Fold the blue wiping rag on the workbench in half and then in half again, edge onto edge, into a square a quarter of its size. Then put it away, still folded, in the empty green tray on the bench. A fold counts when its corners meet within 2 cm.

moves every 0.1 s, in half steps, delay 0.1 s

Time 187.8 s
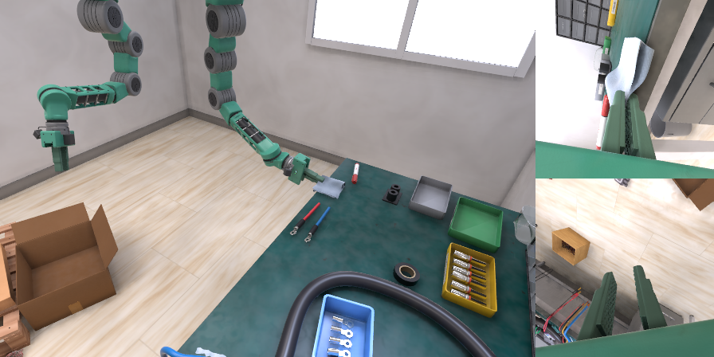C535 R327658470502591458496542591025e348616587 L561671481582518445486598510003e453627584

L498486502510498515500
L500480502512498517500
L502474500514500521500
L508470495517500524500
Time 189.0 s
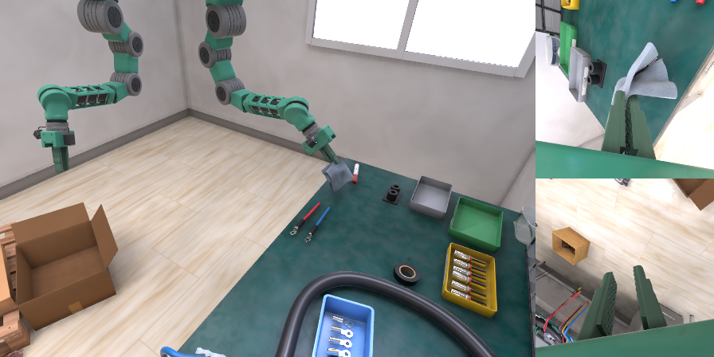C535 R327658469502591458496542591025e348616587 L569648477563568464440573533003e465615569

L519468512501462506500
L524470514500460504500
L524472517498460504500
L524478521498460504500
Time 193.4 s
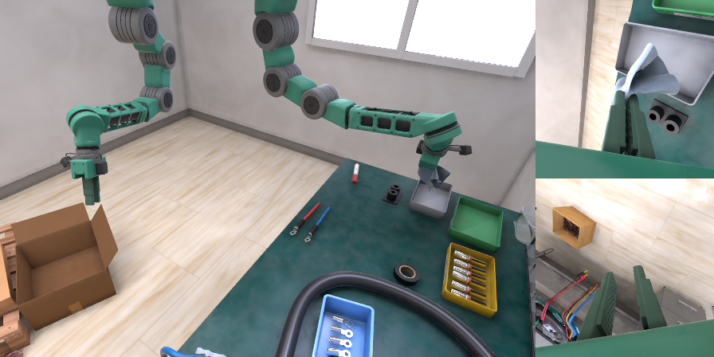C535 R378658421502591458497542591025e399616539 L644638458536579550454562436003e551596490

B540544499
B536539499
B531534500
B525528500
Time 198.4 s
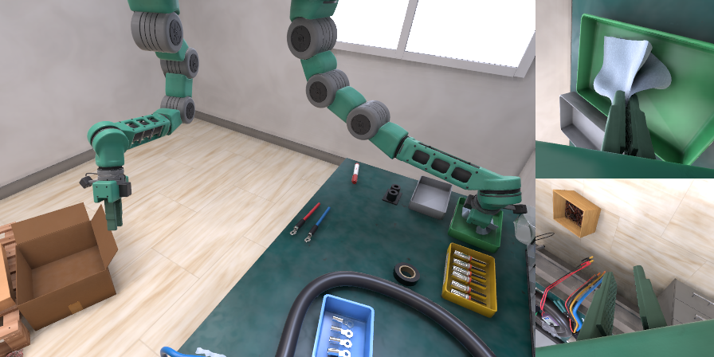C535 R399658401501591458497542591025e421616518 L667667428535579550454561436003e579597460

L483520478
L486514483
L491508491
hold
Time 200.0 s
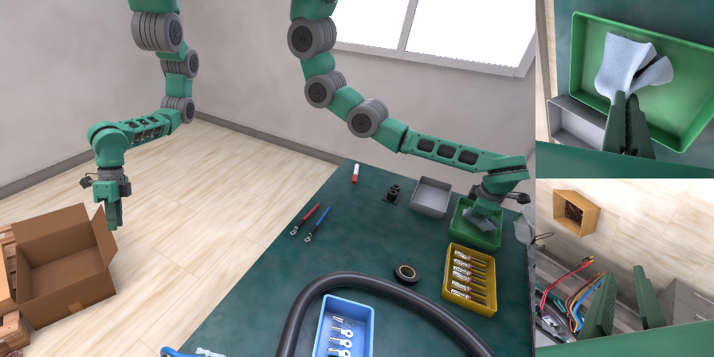C535 R400658401502591458497542591025e421616518 L669662431519594527446533423003e581598470

L528452537466500524500
L528452535466500524500
L524452532466500524500
L517454526468500524500
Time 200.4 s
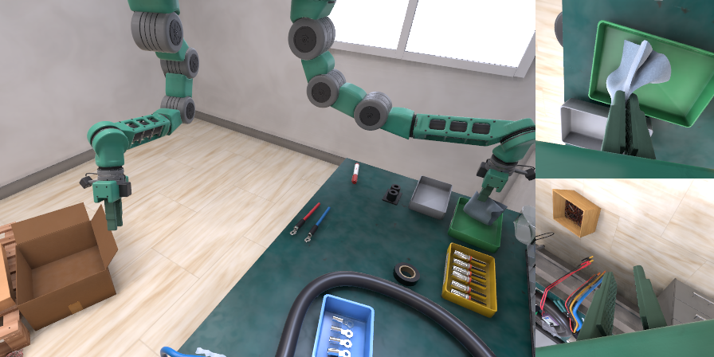C535 R400658401502591458497542591025e421616518 L675652438504600504442506419003e588594478

L510464517472500521500
L505474510478500517500
L502488504487498509500
hold
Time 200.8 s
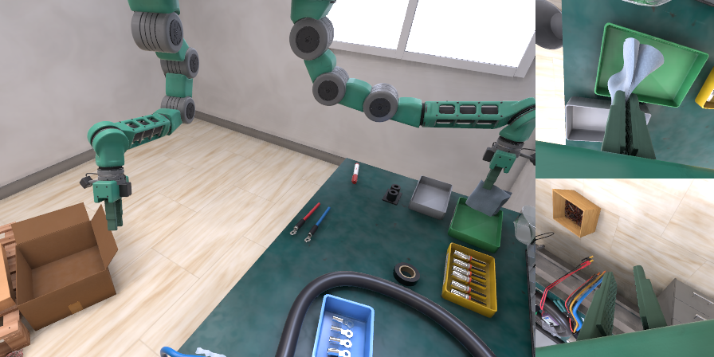C535 R400658401502591458497542591025e421616518 L676647441492599489443487419003e593590482

L500500498498500500500
hold
hold
hold
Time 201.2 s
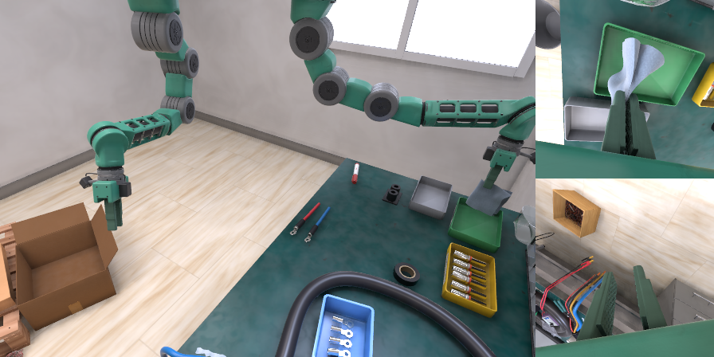C535 R399658401501591458497542591025e421616518 L676647441492599488443486419003e593590482

hold
hold
hold
hold
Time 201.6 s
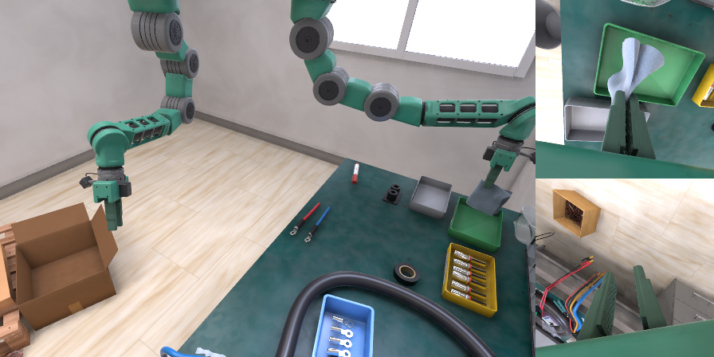C535 R399658401501591458497542591025e421616518 L676647441492599488443486419003e593590482

hold
hold
hold
hold
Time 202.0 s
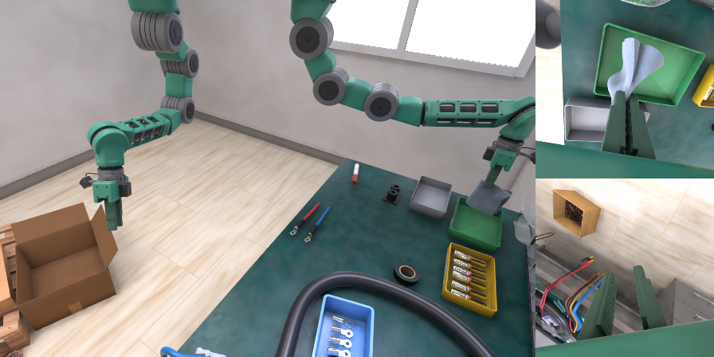C535 R399658401501591458497542591025e421616518 L676647441492599488443486419003e593590482

hold
hold
hold
L505502508513500493500
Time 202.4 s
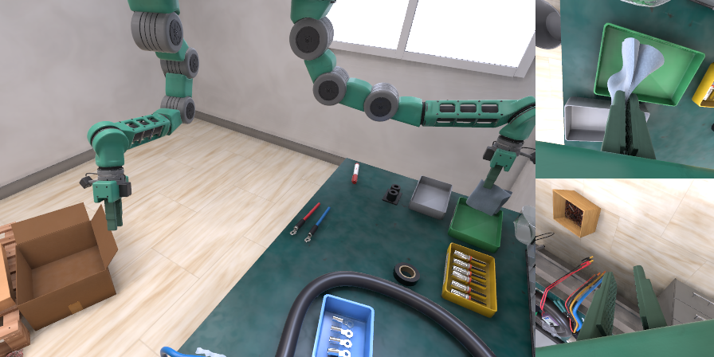C535 R399658401501591458497542591025e421616518 L676647441492599488443486419003e593590482

L509504513524500483500
L507508505530500479500
L499516494530500479500
L488520481523500485500
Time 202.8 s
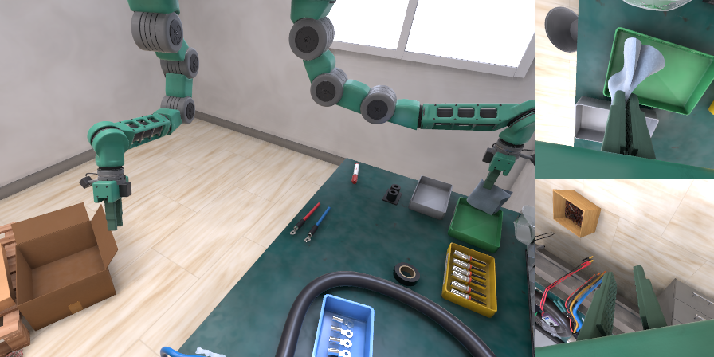C535 R399658401501591458497542591025e421616518 L678648442505600506443508418003e589592478

L481522470513500491500
L476524464
L472528461500500500500
L469534459494500505500
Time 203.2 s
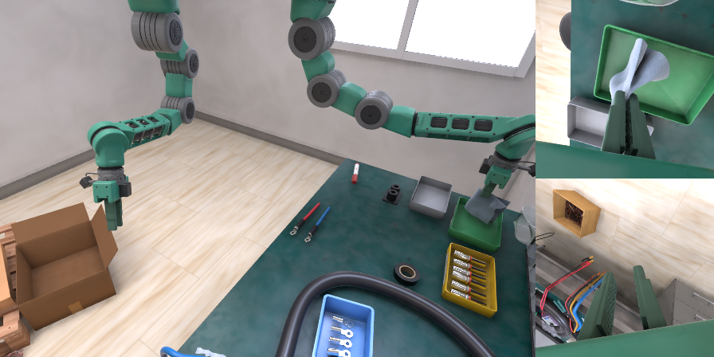C535 R400658401501591458497542591025e421616518 L673653435509599512443515419003e585595475

L469536459492500505500
L474540463
L474544465
L476544468506500495500
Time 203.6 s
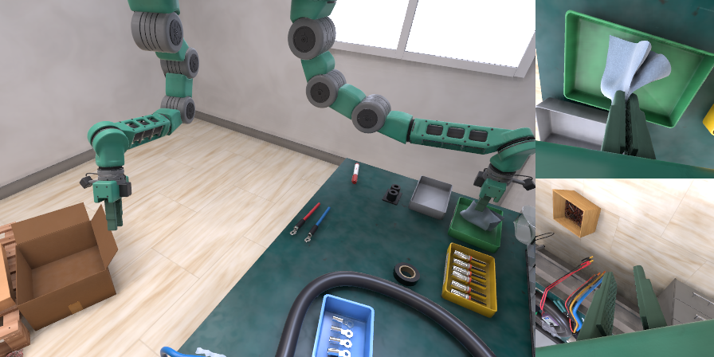C535 R400658401501591458497542591025e421616518 L667661428506599509443511419003e583597473

L479544474513500491500
L484540482523500485500
L489536487530500481500
L493524491534500476500
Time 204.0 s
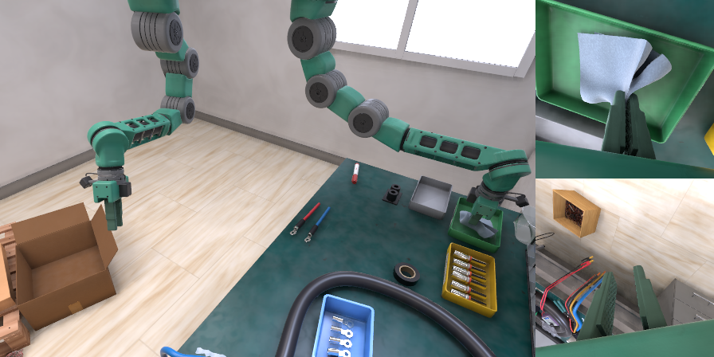C535 R399658401501591458497542591025e421616518 L664669423517595525445530422003e581599468

L495516494534500476500
L496508498534500476500
L498502498532500476500
L498500498521502486500
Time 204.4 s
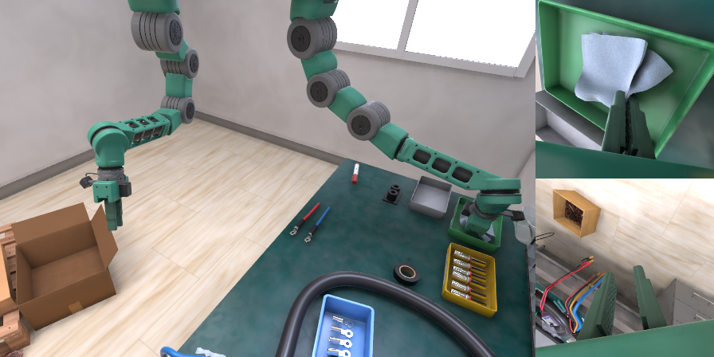C535 R400658401501591458497542591025e421616518 L663671423530585543451552430003e578597461

hold
hold
hold
hold
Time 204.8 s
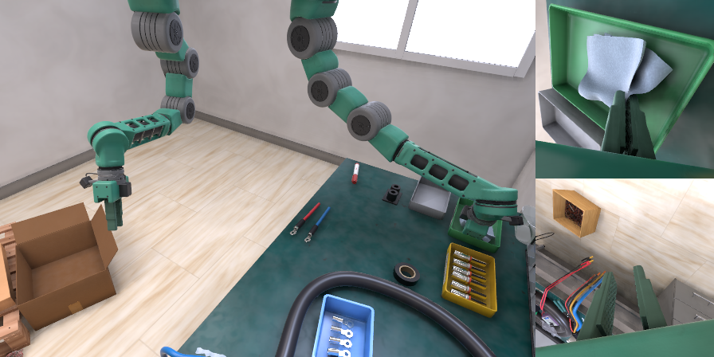C535 R400658401502591458497542591025e421616518 L663671423532583546452556432003e578597460

L496498496498502500500
L493494493496504502500
L487494487492508505500
L484496484491510507500
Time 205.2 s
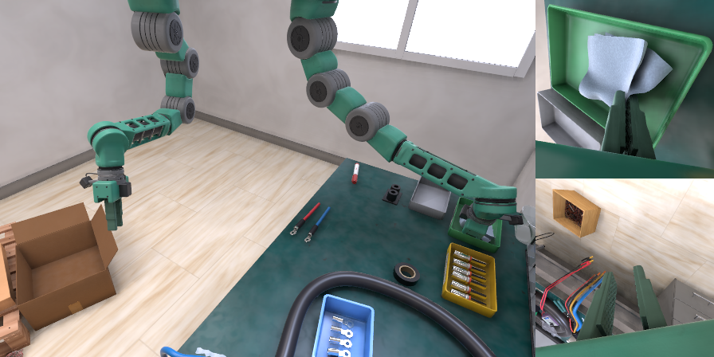C535 R399658401501591458497542591025e421616518 L662670421532585542449553432003e577598461

L482502484491512507500
L485506488491510507500
L491506493494506505500
hold
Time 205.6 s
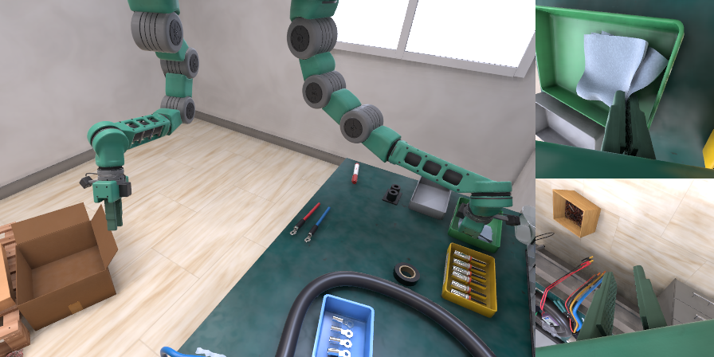C535 R399658401501591458497542591025e421616518 L659670419531588535442547433003e574601464

L500500498
hold
hold
hold
L503486506493496511500
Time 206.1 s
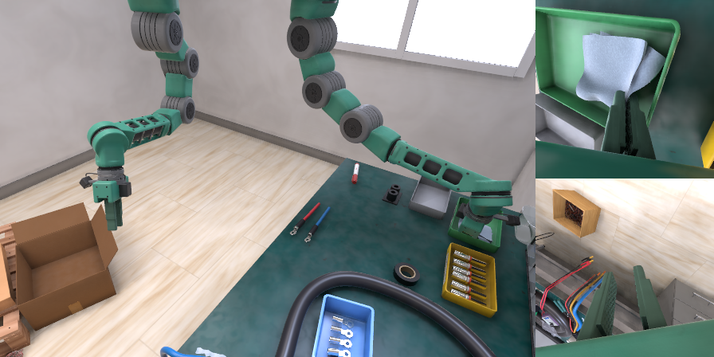C535 R399658401501591458497542591025e421616518 L659670419531588535442547433003e574601464

L507470509484492520500
L518452518474490523500
L523446524470490521500
L524438532466490522500
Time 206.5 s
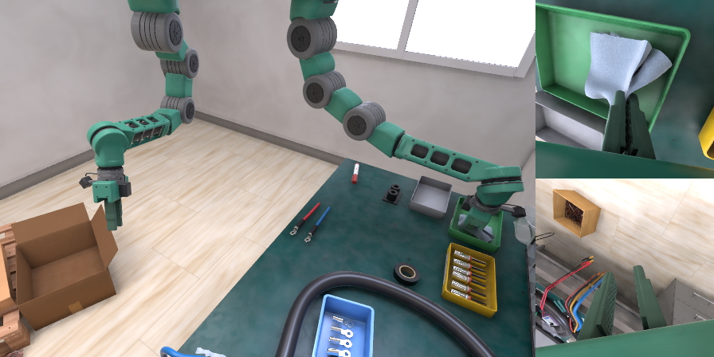C535 R400658401502591458497542591025e421616518 L662663422517596523441528424003e578599468

L526434531466492522500
L528430533468494522500
L528430531474494519500
L525430527481484514500
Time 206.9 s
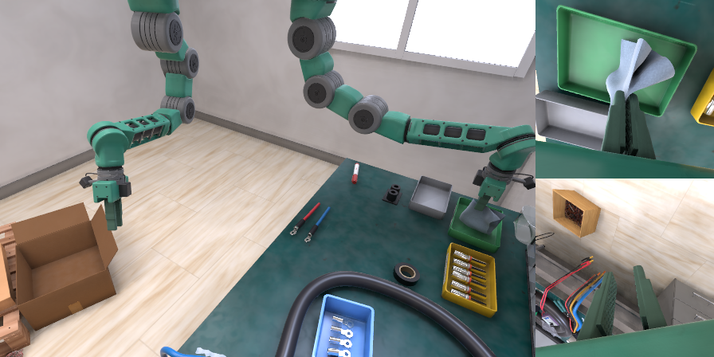C535 R400658401502591458497542591025e421616518 L666651427504600504442506418003e584595475

L522432522489466509500
L520442518496438502500
L518452516504414498500
L515460512508394495500
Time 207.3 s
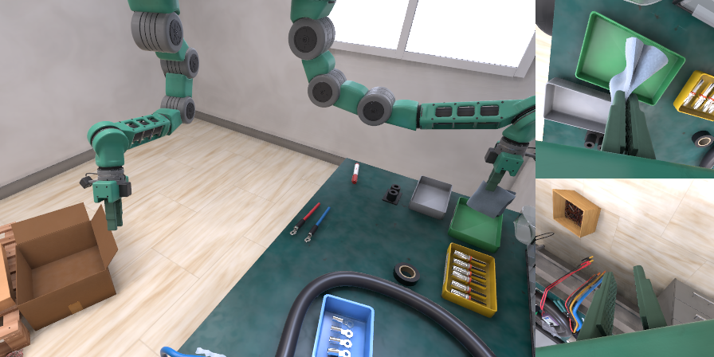C535 R400658401502591458497542591025e421616518 L671638432500600498478498403003e588591476

L517464508508384495500
L519472506507380493500
L519476508507378489500
L517482508506380485500
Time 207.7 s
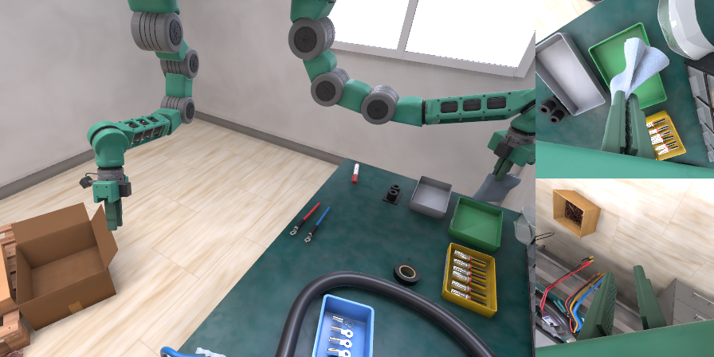C535 R400658401502591458497542591025e421616518 L674632433503600504546502411003e591589474

L515488508504378483500
L517490508504378479500
L519490510502380478500
L519494508501380474500
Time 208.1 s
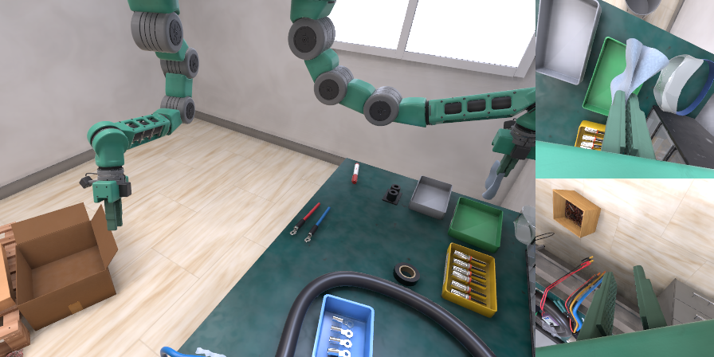C535 R399658401501591458497542591025e421616518 L677629435509599512596495474003e592590472

L517498508499384474500
L517500506499392472500
L517500506497398470500
L515502506499412470500
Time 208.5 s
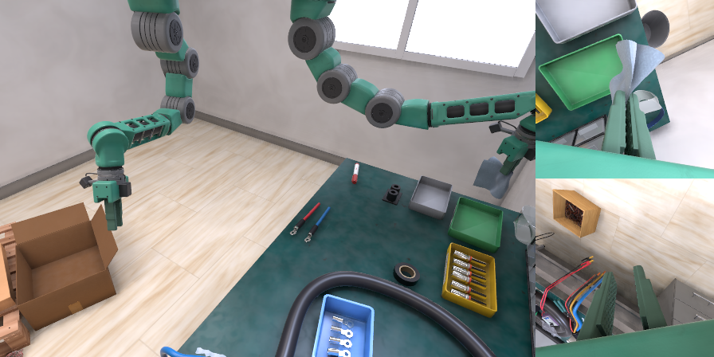C535 R399658401501591458497542591025e421616518 L681629437514597520585477548003e593591470

L509504507499430474500
L504502504500460484500
hold
hold
